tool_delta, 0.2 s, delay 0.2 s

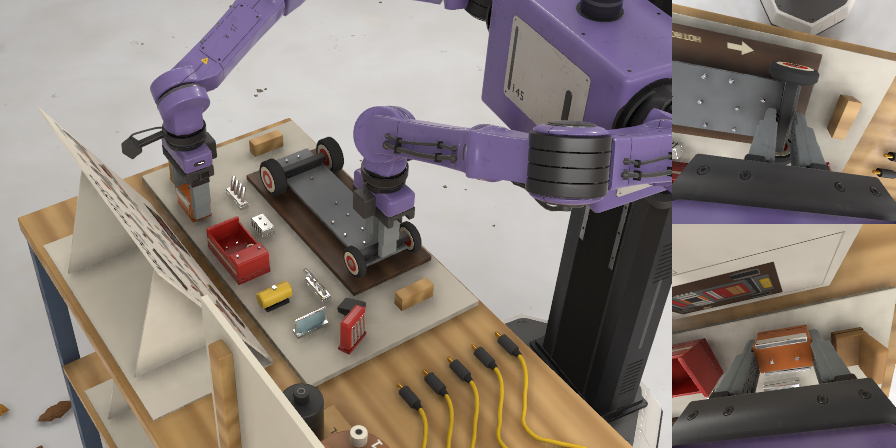R -237 1098 1294, 0 100 0, -52 0 85, 59. L 75 1065 1153, 0 100 0, 54 0 -84, 21. Base. Camera 1914, 0 67 75, 100 0 0

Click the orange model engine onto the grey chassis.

R500499467500500500490 L496501481500500500503 B500500500
